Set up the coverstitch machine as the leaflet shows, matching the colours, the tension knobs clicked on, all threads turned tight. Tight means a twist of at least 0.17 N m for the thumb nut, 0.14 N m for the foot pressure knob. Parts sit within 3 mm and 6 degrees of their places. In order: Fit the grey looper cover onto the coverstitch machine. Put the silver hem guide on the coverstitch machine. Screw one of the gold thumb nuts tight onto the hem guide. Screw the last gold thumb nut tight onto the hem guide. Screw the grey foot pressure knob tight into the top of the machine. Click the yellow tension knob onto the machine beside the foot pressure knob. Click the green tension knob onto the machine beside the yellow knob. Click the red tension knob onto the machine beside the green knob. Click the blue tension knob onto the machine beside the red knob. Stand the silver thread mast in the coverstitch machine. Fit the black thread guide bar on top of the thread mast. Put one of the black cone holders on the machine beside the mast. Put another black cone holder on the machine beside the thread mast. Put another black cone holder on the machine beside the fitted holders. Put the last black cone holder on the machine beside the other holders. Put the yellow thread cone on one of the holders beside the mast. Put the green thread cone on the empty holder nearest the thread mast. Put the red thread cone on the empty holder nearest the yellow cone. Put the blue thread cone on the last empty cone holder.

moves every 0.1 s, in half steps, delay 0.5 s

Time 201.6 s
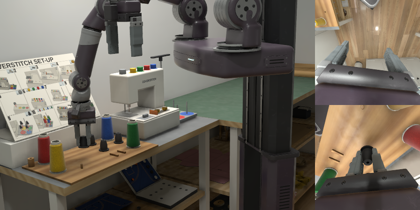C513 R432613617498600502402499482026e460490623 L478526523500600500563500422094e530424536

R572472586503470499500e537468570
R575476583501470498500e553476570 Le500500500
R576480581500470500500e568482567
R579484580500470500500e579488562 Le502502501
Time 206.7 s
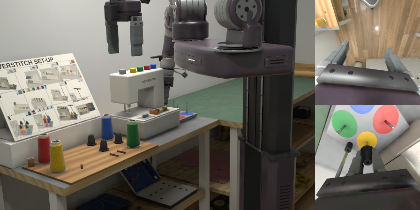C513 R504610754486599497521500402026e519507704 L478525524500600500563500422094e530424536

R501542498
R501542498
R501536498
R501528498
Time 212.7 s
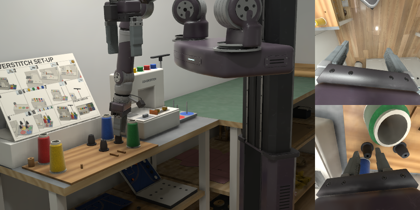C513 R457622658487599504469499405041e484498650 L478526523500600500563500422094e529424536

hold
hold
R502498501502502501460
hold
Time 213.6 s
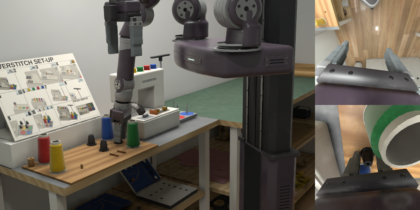C513 R457627659486599505468500405028e483503650 L478526523500600500563500422094e529424536

hold
hold
R504498501
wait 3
R504478500
R512454502
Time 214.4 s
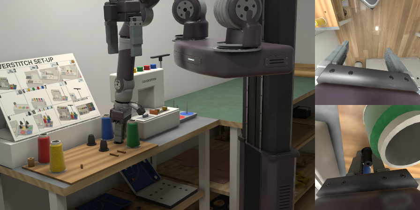C513 R457627658487599504468500405026e484503650 L478526523500600500563500422094e529424536

R528434511498504495500
R547422518496510488500
R563418526494514483500
R577422534492516482500
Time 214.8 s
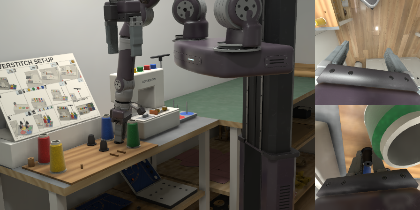C513 R458624659486599504468500405026e484501650 L477526523500600500563500422094e529424536

R583436545494516487500
R587450557497516492500
R586468567500516496500
R585480575501516498500
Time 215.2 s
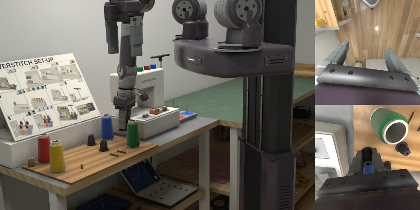C513 R466610662493600502463499407026e484485655 L478526523500600500563500422094e529424536

R581490580501518498500e546488582 Le499500502
R577496583501518498500
R575500584501516496500
R574502586501516498500
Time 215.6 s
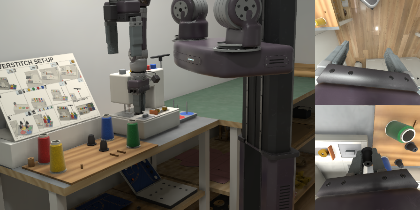C513 R482599675498600499452499412026e493473666 L478526523500600500563500422094e529424536

R573504588501518498500
R575504589503518499500
R573504588503516499500
R567502592503516499500
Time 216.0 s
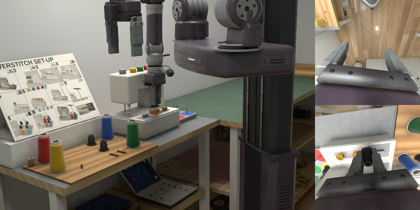C513 R498597693499600499442498418026e505471682 L478525523500600500563500422094e529424536

R556502601502518501500
R541504606506518502500
R520506610509516505500
R505506615512516507500
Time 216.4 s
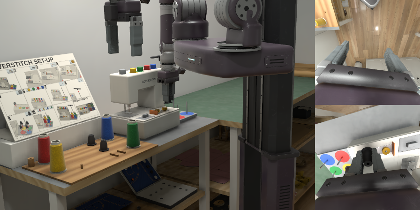C513 R512598712499600499433499426026e517473694 L478525524500600500563500422094e529424536

R492506615512516507500
R485506616513518509500
R485514612510516506500
R488522598506512502500
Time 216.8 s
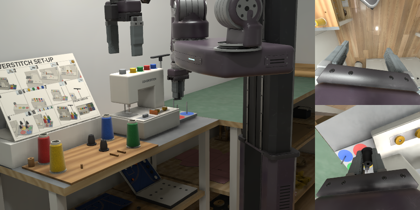C513 R521599734496600502424499435026e525480701 L478525524500600500563500422094e529424536

R490528571504508501500
R492526542
R495516518
hold
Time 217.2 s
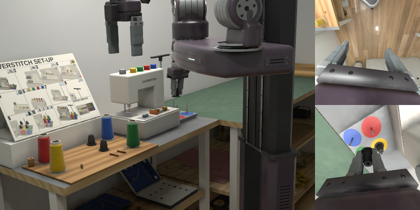C513 R519601758492599510417499444026e526491707 L478525524500600500563500422094e529424536

R501498498
hold
hold
hold
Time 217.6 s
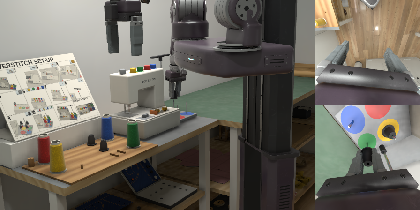C513 R517607769492599511415499447026e525504710 L478525524500600500563500422094e529424536

hold
R499498497
hold
hold
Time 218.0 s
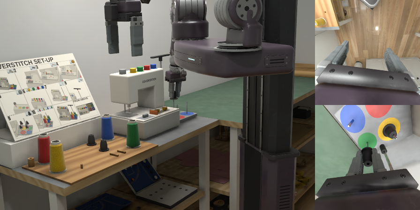C513 R517607769492599512415499447026e525504710 L478525523500600500563500422094e529424536

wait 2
R498500499501500498500
R498504499
R500506500
R501508498
R501508498
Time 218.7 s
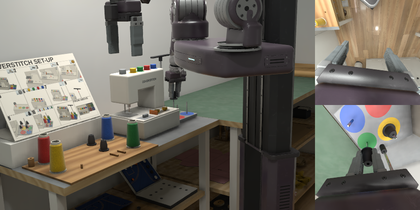C513 R517607769492599511415499447026e525504710 L478525524500600500563500422094e529424536

R501506498
hold
hold
hold
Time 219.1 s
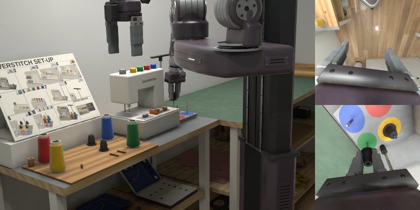C513 R516608769493599512415500447026e525506710 L478525524500600500563500422094e529424536

hold
hold
R501496496
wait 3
R501510498
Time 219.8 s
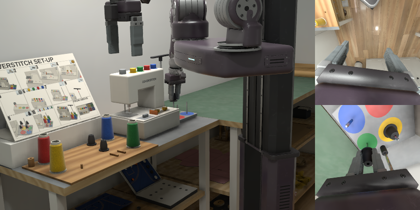C513 R516610769493599512415500447026e525507710 L478525524500600500563500422094e529424536

R501524498
R500536496
R499540497
R501542498
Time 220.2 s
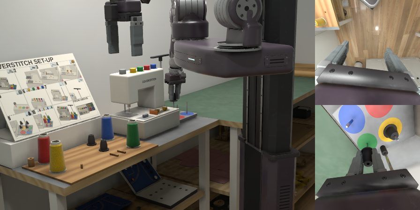C513 R517609769493599512415500447026e525507710 L478525524500600500563500422094e529424536

R501538496
R501528496
R499518497
hold
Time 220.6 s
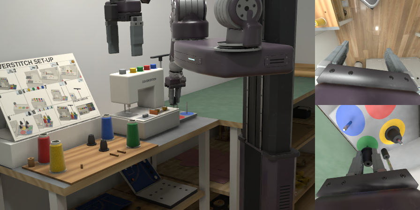C513 R517616769493599512415500447026e524514709 L478525524500600500563500422094e529424536

R501500496
hold
hold
R499498497500500500512
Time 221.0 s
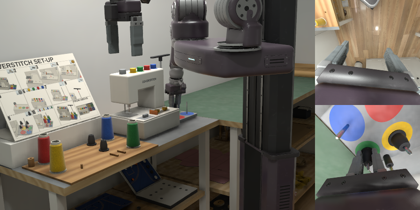C513 R517623769493599512415500447026e525523708 L478525524500600500563500422094e529424536

hold
R501498498
hold
hold
hold
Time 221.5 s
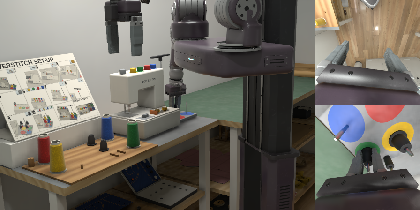C513 R517623769493599512415500447028e525523708 L478525524500600500563500422094e529424536

R501470498
R501442498
R501428496
R502430490
R505440470
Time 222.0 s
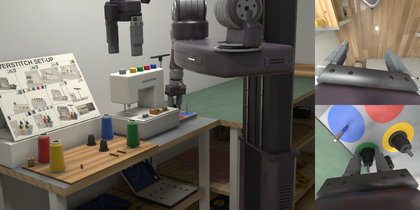C513 R517624769493599512415500447038e525523708 L478525524500600500563500422094e529424536

R510454446498498499503
R515466416494496498500
R519476396491494495500
R519482383490492494500
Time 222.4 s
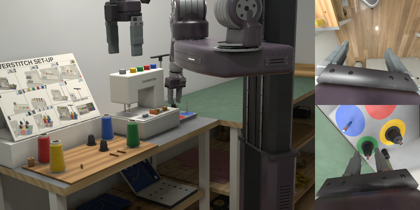C513 R517611768493599512415500447038e525508709 L478525524500600500563500422094e529424536

R516488382488492493500
R505490382488494493500
R489492384488494493500
R470492388491492495500
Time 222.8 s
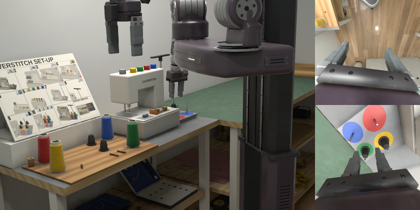C513 R520604753494599510416500445041e526490706 L478525524500600500563500422094e529424536

R455492393496492499500
R444492399498492499500
R438494405498492499500
R433496408498492499500e440490451 Le499500502
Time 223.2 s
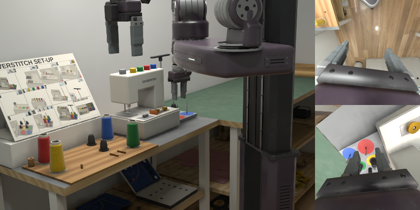C513 R520602726499600501420500440041e524480700 L478525524500600500563500422094e529424536

R431498407497492501500e442496433 Le499500502
R430498409499492502500e443498425 Le499500502
R430498409500494500500e447500420 Le499500502
R431500411500494500500e453504411 Le499500502
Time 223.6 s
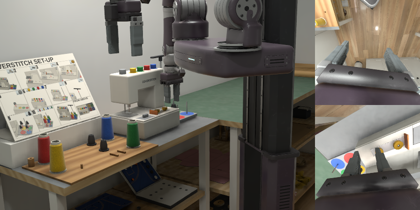C513 R508600706500600501423501436041e513475694 L478525524500600500563500422094e529424536

R428502414500492500500e459508407 Le498500499
R426504414500492500500e452510417
R425508417500492500500e444512434
R423514417497492501500
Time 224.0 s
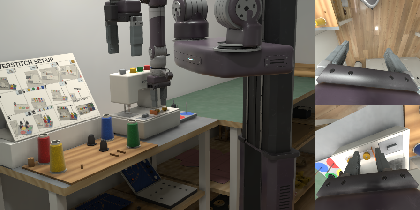C513 R495600689500600501426500433041e501474680 L478525524500600500563500422094e529424536

R422516419497492501500
R423518421499494502500
R421520422499494502500
R422522419499492502500
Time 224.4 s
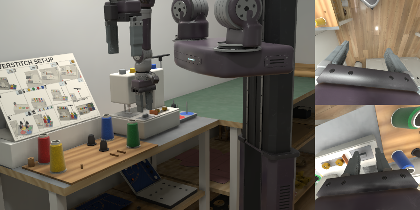C513 R479602672500600501430501429041e491476663 L478526523500600500563500422094e529424536

R424524419499492502500
R427530423499494502500
R436536433497494501500
R456536453
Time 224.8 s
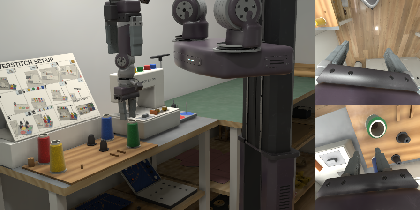C513 R463606656501600501434501425041e478481650 L477526523500600500563500422094e530424536

R474532473
R488518487
R498506495
hold
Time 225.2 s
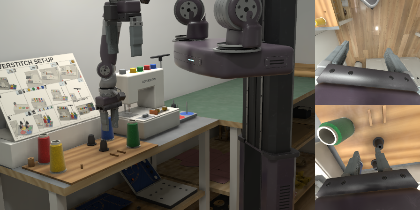C513 R447612640501600501438501422041e470489638 L478526523500600500563500422094e530424536

hold
hold
hold
R502498501
